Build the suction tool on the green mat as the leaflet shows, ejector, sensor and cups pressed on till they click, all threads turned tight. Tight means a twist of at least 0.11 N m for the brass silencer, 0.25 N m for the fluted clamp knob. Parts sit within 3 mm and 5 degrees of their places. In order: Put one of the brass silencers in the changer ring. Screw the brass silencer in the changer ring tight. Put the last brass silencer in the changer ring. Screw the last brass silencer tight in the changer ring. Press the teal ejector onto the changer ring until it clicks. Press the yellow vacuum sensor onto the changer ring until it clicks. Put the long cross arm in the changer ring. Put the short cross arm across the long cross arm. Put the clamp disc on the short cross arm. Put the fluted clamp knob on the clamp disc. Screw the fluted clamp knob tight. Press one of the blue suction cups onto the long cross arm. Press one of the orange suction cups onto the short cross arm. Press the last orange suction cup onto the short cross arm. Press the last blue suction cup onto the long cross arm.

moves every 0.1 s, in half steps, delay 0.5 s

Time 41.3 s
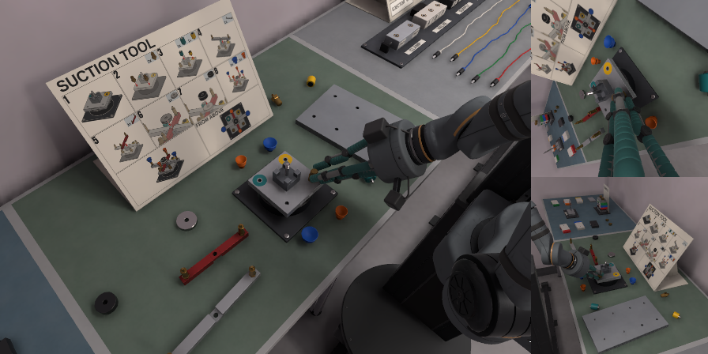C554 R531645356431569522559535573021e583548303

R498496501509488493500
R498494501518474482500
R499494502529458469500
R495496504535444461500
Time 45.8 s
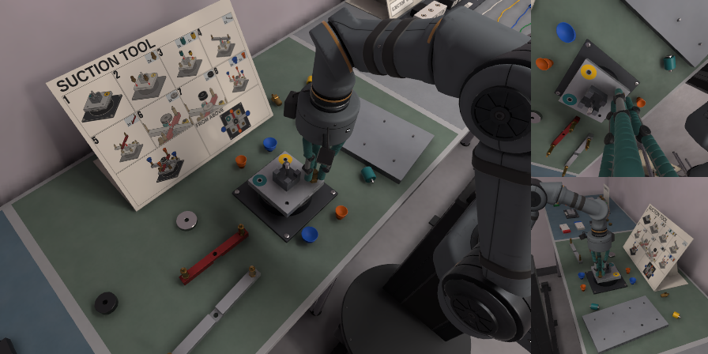C554 R528644357500600501591500541016e563554312

R498498499500618500500
R498498499501616502500
R498498499501616502500
R498498501498616501500e504508499
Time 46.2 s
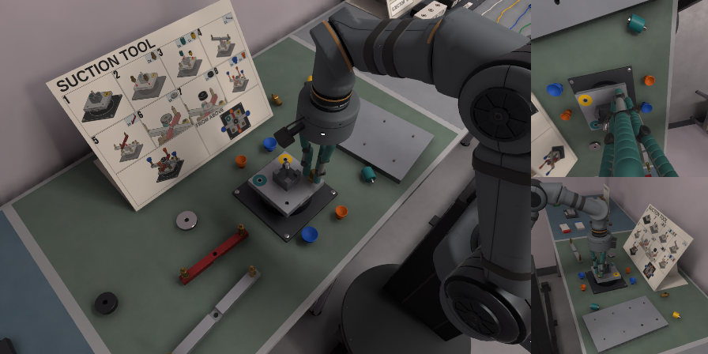C554 R529644357500600501590501457016e563554312

R498498501498618501500
R498498499501618502500
R498498501501608502500
R498498501500568500500
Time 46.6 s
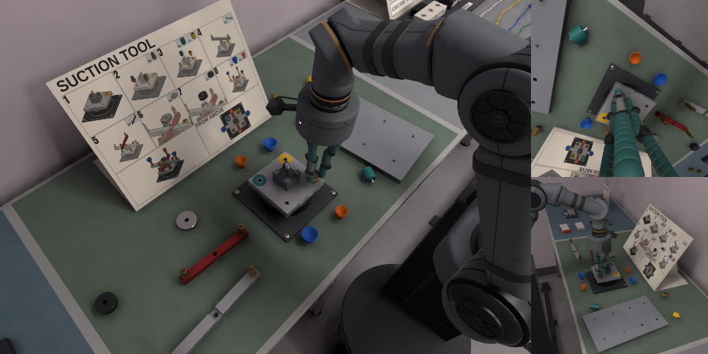C554 R529644357500600501514501401016e563554312

hold
R498498501500504500500
hold
hold
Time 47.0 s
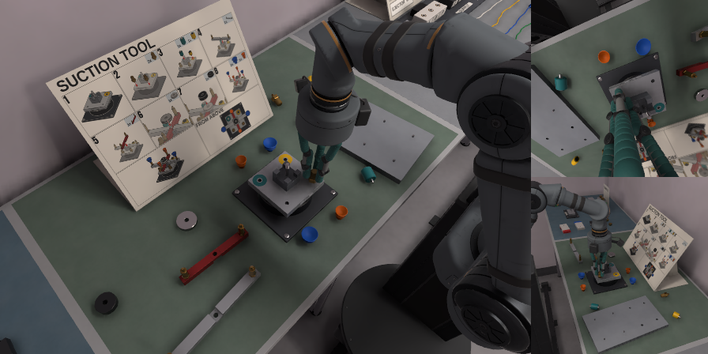C554 R529644357499600501442500419016e564555312

R498498501501498502510
R498498501501498502506
hold
hold
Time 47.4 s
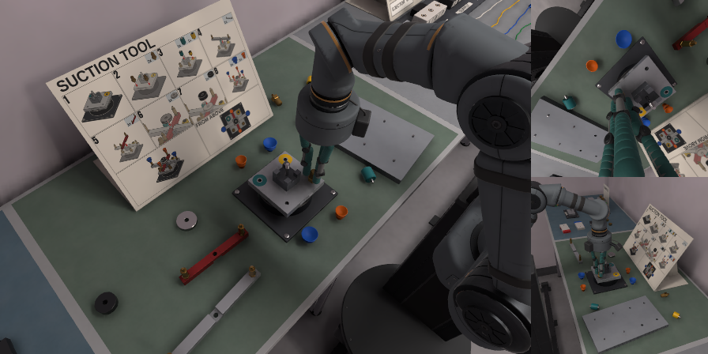C554 R529644357500600501426500432016e563556312

R500502500500492500500
R500502500500452500500
R499500498500406500500
R499500498500384500500
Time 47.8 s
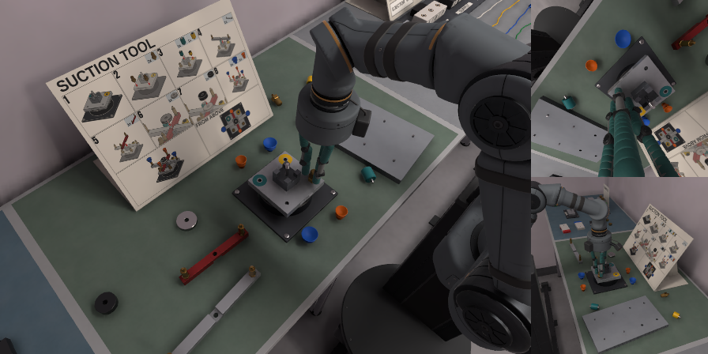C554 R528644357499600501427500432022e564555312

R499500498500382500500
R500500500502382499500
R500500500502382499500
R502500499500382500500
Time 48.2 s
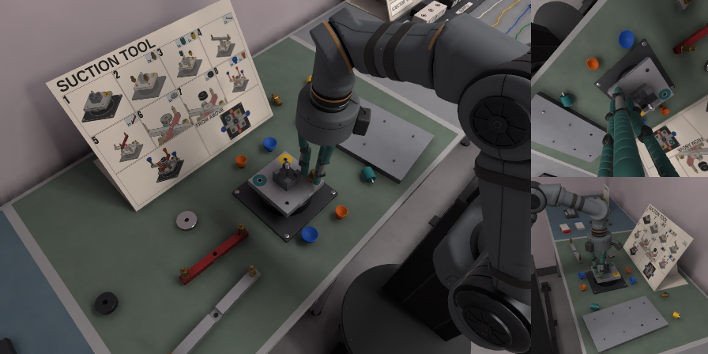C554 R528644358499600501445500416022e563555312

R500500500500382500500
R500500500500380500500
R500500500502380499500
R500500500502382499500
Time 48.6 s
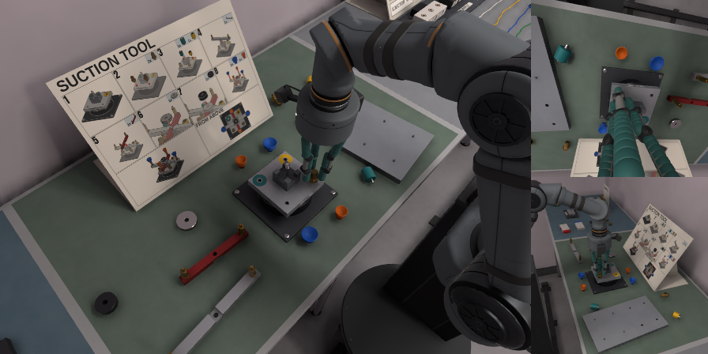C554 R528644357499600501540501408022e563554312

R500500500500382500500
R499502496500382500500
R499500498500382500500e499504498
R500500500500382500500
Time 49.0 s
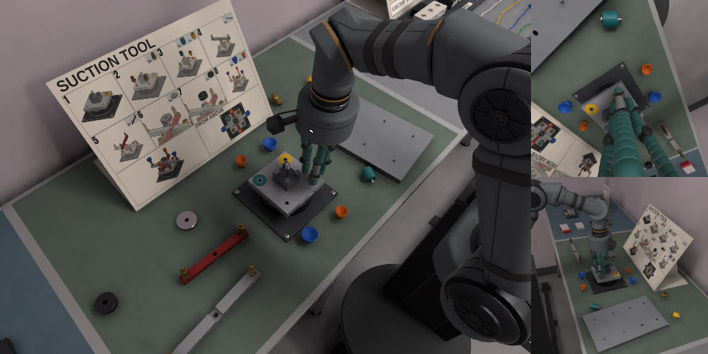C554 R528644357499600501597501474022e563554312

R501500502502382499500
R501500502502382499500
R500500500500382500500
R500500500500382500500
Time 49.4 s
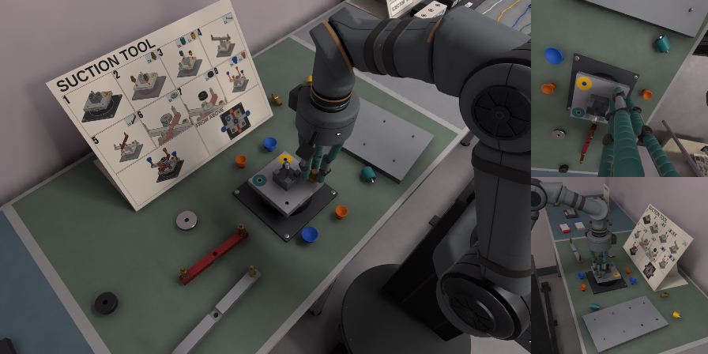C554 R528644357499600501587500549022e563553312

R500500500502382499500
R500500500502380499500
R499500498500380500500
R499500496500382500500
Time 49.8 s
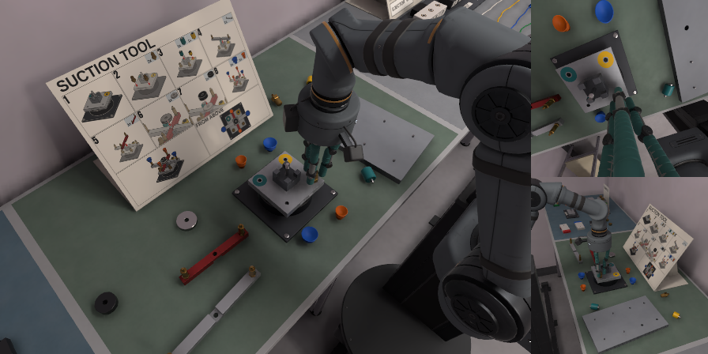C554 R528644357499600501507499600022e563553312

R500500500500390500500
R500500500500430500500
hold
hold
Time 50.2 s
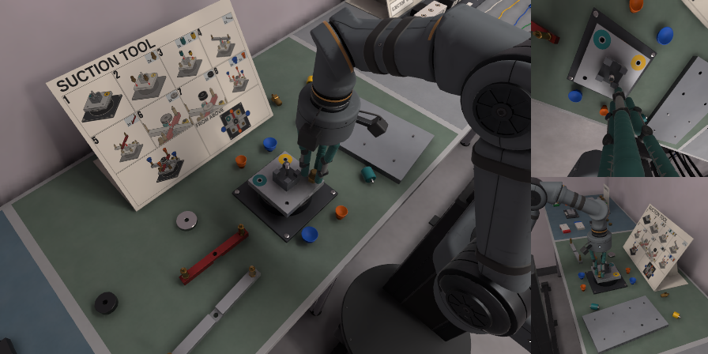C554 R528644357499600501435498576022e563552313

hold
R501500502500500500488
hold
R500500500
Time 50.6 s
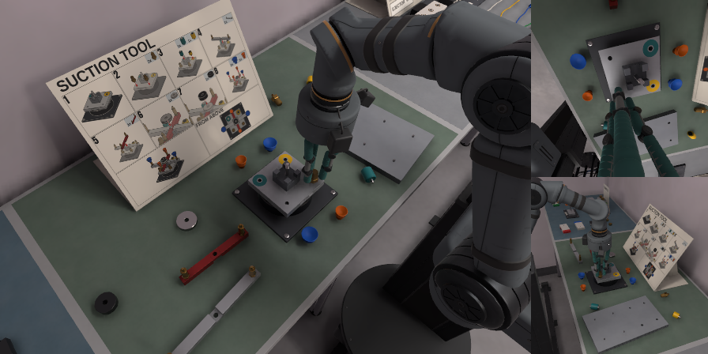C554 R528644357499600500402499522022e563552313

hold
hold
hold
R498500501500526500494
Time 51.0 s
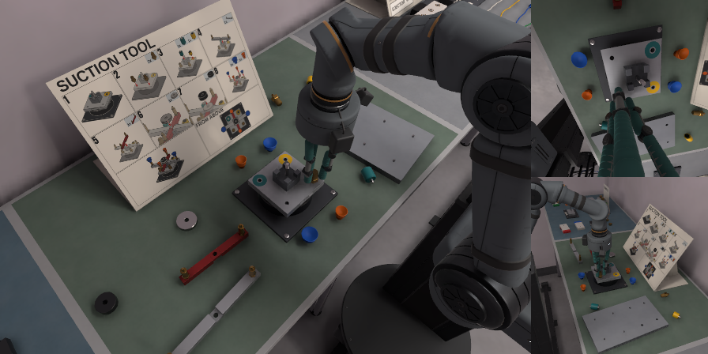C554 R528644357499600500402499522017e563552313

R498500501500572500500
R498500501500606500500
R498500501500616500500
R498500501498616501500
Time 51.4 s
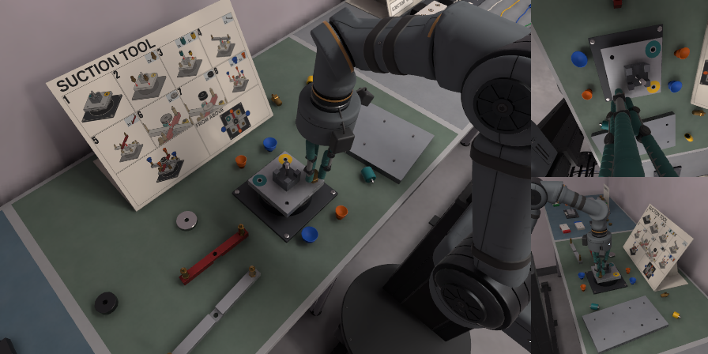C554 R529644357499600500402499522016e563552313

R498500501498616501500
R498500501498618501500
R498500501500618500500
R498500501500616500500
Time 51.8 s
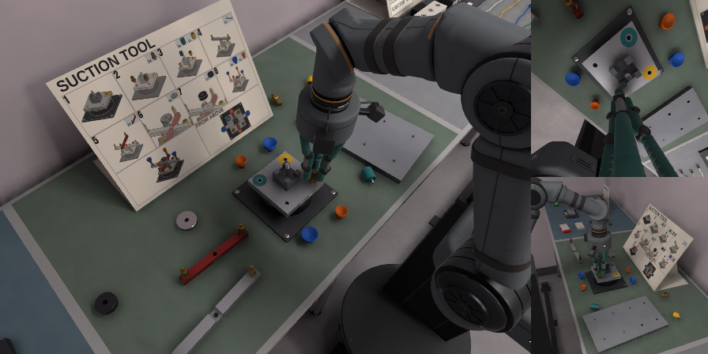C554 R529644357499600501438499578016e563552313

R498500501501616502500
R498500501501616502500
R498500501499616502500e501508498
R498500501498616501500
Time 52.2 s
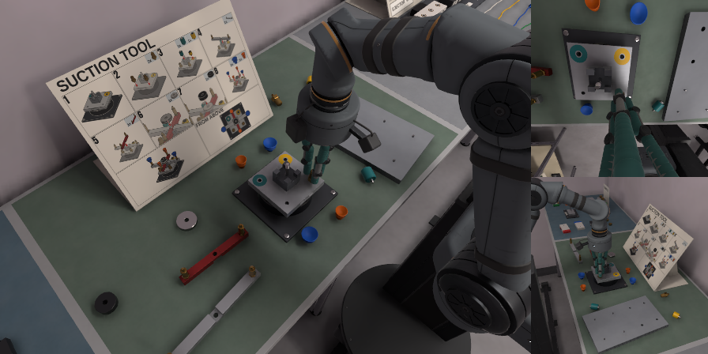C554 R529644357500600501520499598016e563553313

R498500501500618500500
R498500501500618500500
R498500501501616502500
R498500501501616502500
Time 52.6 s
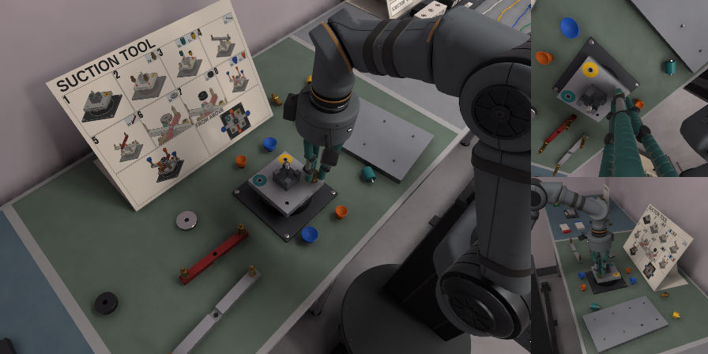C554 R529644357499600500592500538016e563554313

R498500501500616500500
R498500501500618500500
R498500501500618500500
R498500501500616500500
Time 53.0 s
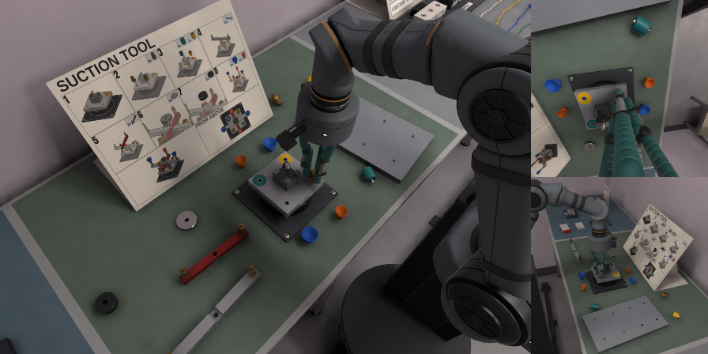C554 R529644357499600501589501454016e563554312

R498500501498616501500
R498500501499616502500
R498500501500618500500
R498500499500592500500
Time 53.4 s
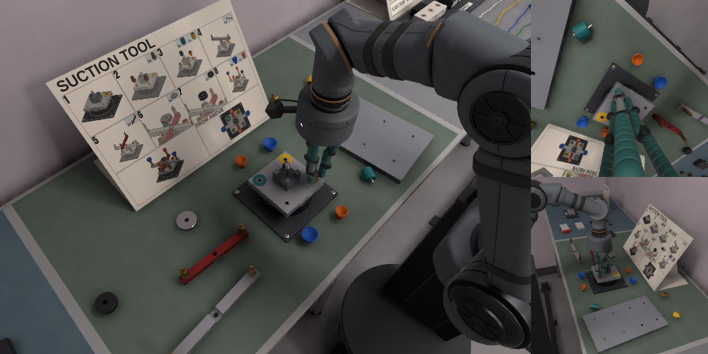C554 R529644357500600501521501402016e563555312

R498500501500544500500
hold
hold
R498500501500500500510
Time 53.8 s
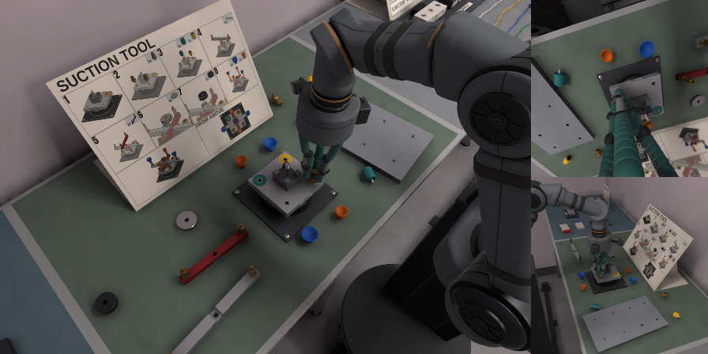C554 R529644357500600501440500420016e563555312

R498500501500500500506
hold
hold
R502500499501492502500
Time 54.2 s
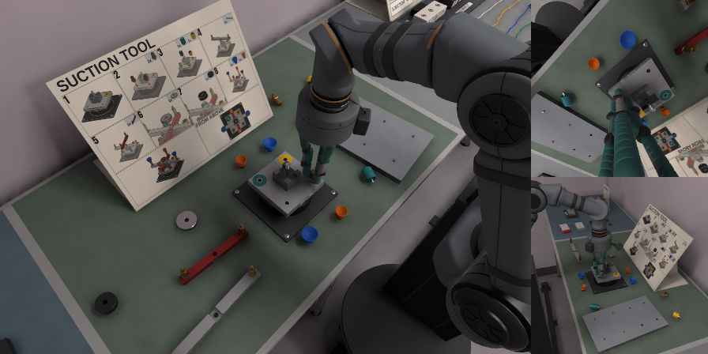C554 R529644357500600501432500427015e563555312

R500500500500452500500
R499500498500408500500
R499500498500386500500
R499500498500382500500
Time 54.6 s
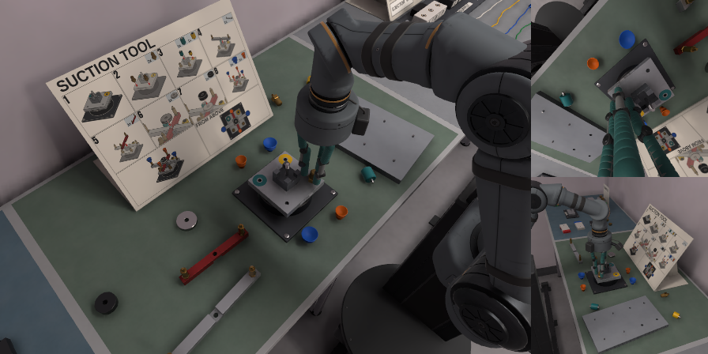C554 R528644357500600501432500427022e563555312

R500500500502382499500e500502500
R501500502502384499500
R500500500500384500500
R500500500500384500500
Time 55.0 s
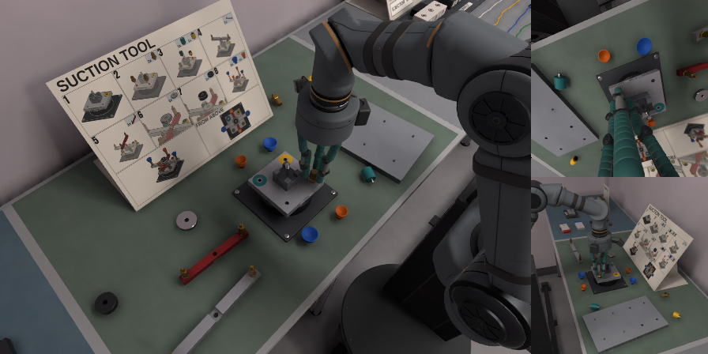C554 R528644357499600500482500402022e563555312

R500500500500384500500
R500500500500384500500
R500500500500382500500
R500500500500382500500
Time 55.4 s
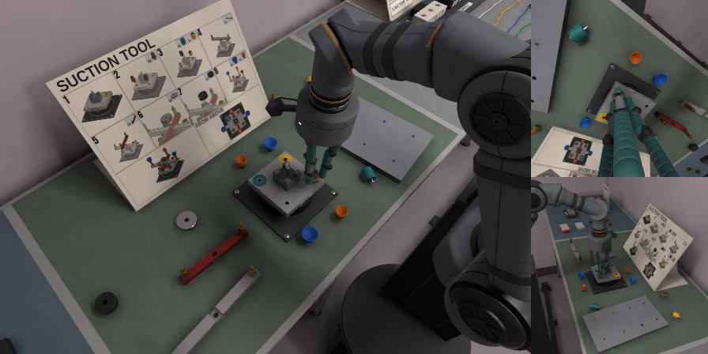C554 R528644357500600501572501431022e563555312

R499500498500384500500
R500500500500384500500
R500500500500384500500
R500500500500384500500
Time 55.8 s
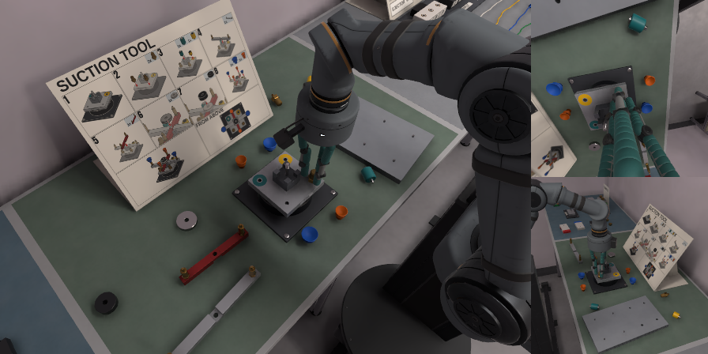C554 R528644357499600501600501500022e563554312

R500500500502384499500e501504496
R500500500502382499500
R502502499500382500500
R501500502500384500500
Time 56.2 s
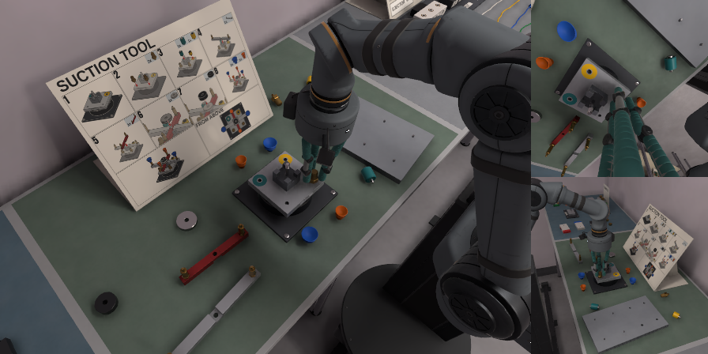C554 R528644357499600500565500576022e563553313

R499500502500384500500
R499500498500384500500
R499500496502384499500
R500500500502392499500
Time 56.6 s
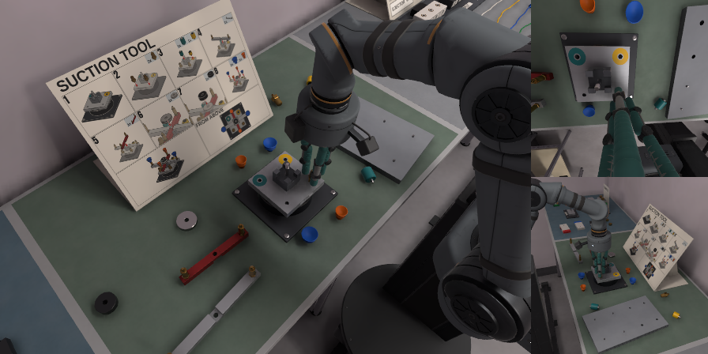C554 R528644357499600501483499598022e563553312

R500500500500432500500
R500500500500474500500
R500500500
hold
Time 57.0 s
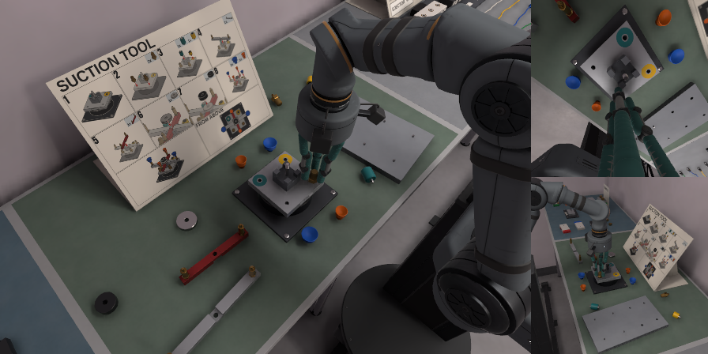C554 R528644357499600501409499541022e563552313

R500500500500502500488
hold
R500500500
hold
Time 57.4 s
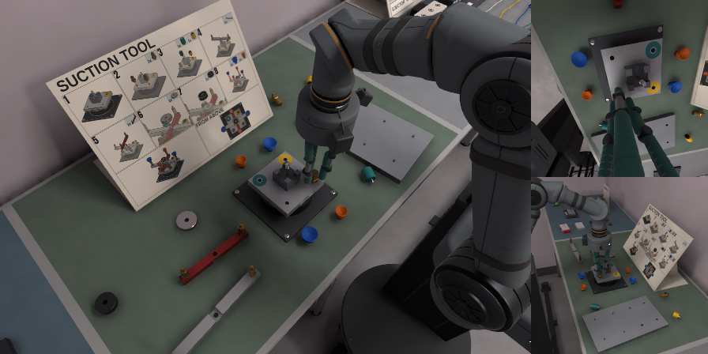C554 R528644357499600501402499521022e563552313

hold
hold
R498500501500508500494
R498500501500548500500
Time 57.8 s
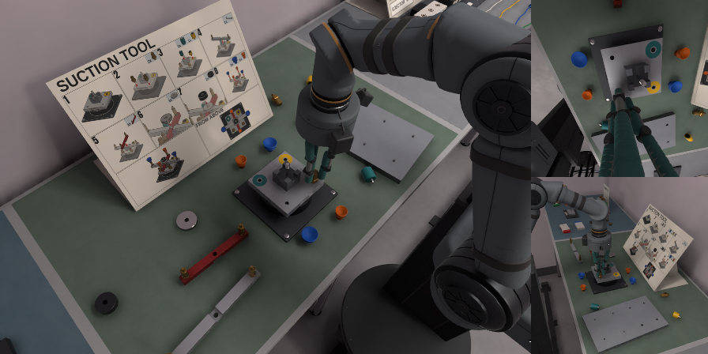C554 R529644357499600501402499522016e563552313

R498500501500592500500
R498500501498612501500
R498500501498616501500
R498500501500618500500
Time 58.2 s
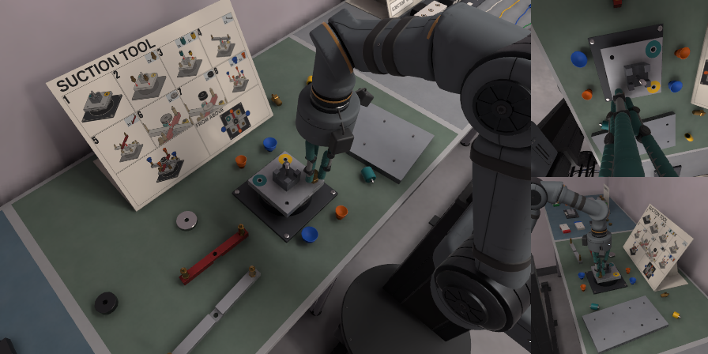C554 R529644357499600501404499528016e563552313

R498500499500618500500
R498500501501618502500
R498500501499616502500
R498500501499616502500
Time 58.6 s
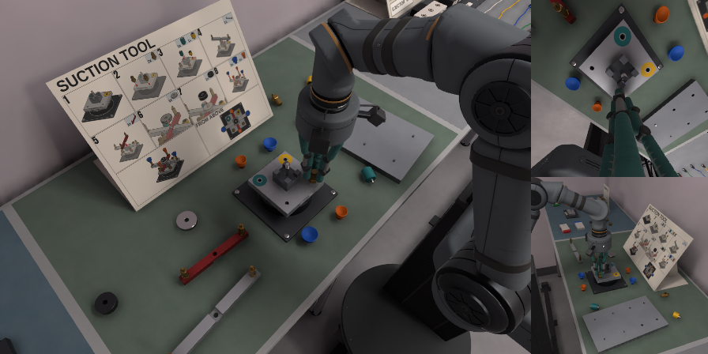C554 R529644357500600500446500584016e563552313

R498500501498618501500
R498500501500618500500
R498500501500616500500
R498500501501616502500
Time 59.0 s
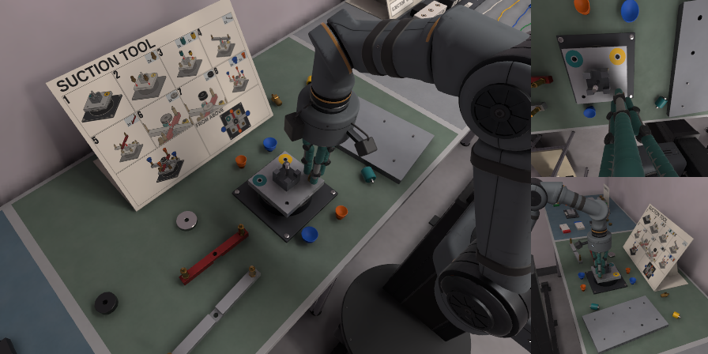C554 R529644357499600501530499595016e563553313

R498500501501616502500
R498500501500616500500
R498500501498616501500e501508498
R498500501501616502500
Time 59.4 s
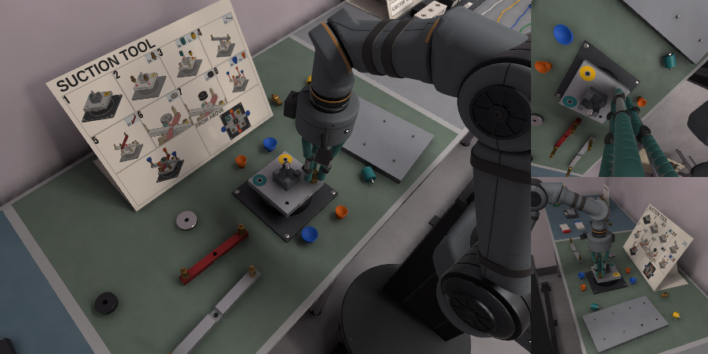C554 R529644357500600500593500538015e563553313

R498500499500618500500
R498500501500618500500
R498500501498616501500
R498500501501616502500
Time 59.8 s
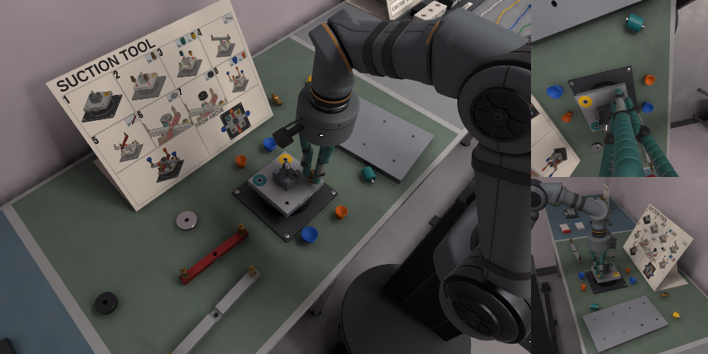C554 R529644357500600500589500454015e563554313

R498500501500618500500
R498500501500616500500
R498500501498608501500
R498500501500568500500
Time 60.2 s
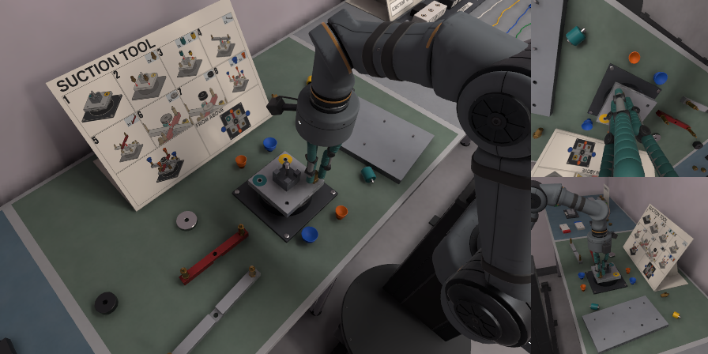C554 R529644357499600500511500401015e563555312

R498500501500526500500
hold
hold
R498500501501498502510
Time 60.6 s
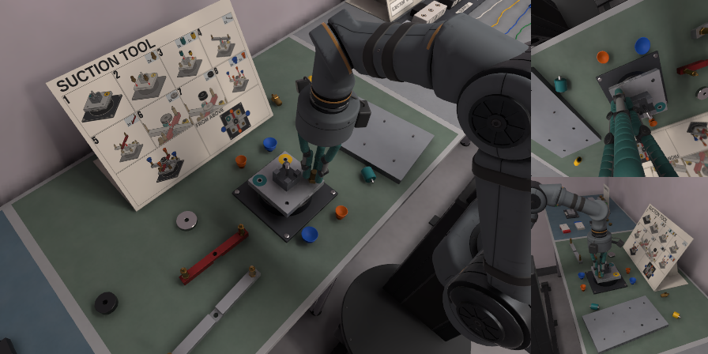C554 R529644357499600501441500419015e563555312

R498500501501498502506
hold
hold
R502500499500492500500
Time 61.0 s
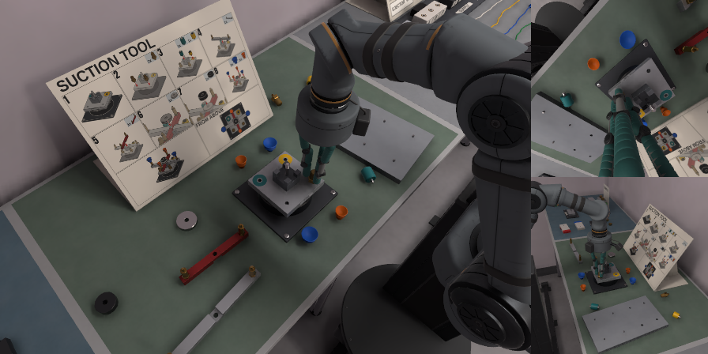C554 R529644357500600501432500427015e563555312

R500500500500452500500
R500500500500408500500
R499500498500386500500
R499500498502384499500
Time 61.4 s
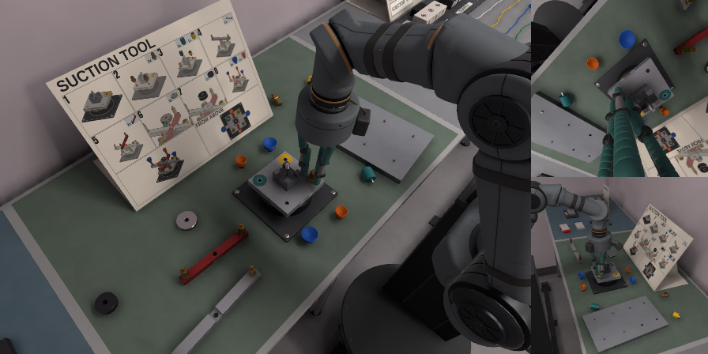C554 R528644357499600501432500426022e563555312

R500500500502384499500
R500500500502382499500
R500500500500382500500
R500500500500384500500
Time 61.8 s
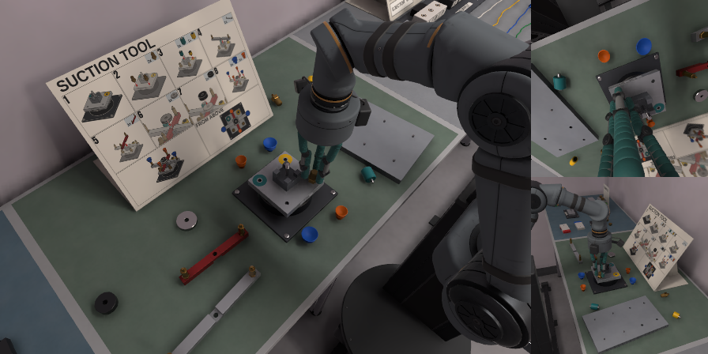C554 R528644357499600500493500400022e563555312

R500500500500384500500
R500500500502384499500
R500500500502384499500
R500500500500384500500
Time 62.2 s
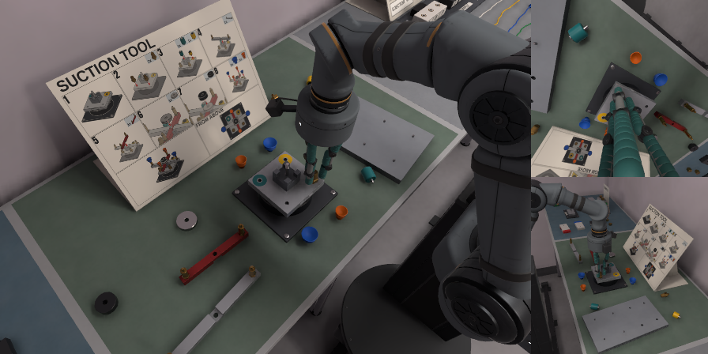C554 R528644357499600501564501423022e563554312

R499502498500384500500e498504501
R500500500500382500500
R502500499500382500500
R501500502502384499500
